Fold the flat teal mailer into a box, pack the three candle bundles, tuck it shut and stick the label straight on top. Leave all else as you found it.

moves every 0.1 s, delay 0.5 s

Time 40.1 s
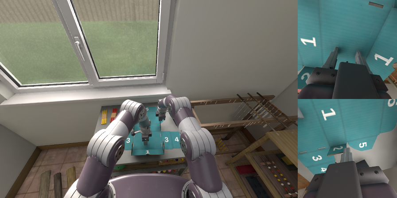C544 R526696386500599514497486599000e536593328 L496712349500600500503500400056e484592322

R502507460
R502512461
R502515465
R501516472
R501515479
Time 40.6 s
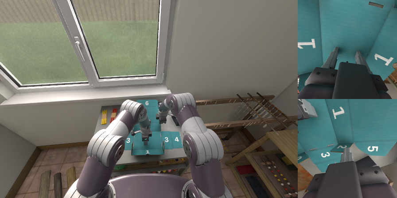C544 R526691375499599517498483599000e535582323 L496712349500600500503500400056e484592322

R501511487
hold
hold
hold
L498496498
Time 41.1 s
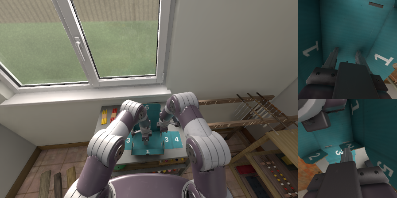C544 R527695359499599515498485599000e535577318 L496712350500600501503501400056e484592323

L495482497
L493465496
L490456493
L481460485
L472470477
